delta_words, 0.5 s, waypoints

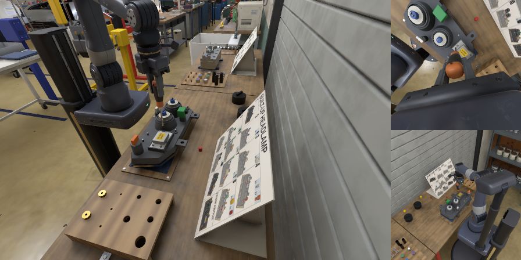R -143 286 579, 0 100 0, 75 0 -66, 32. Base. Camera 1417, -2 63 78, 100 3 0

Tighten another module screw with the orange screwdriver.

R away 1 ccw 59 close 32 B500500500
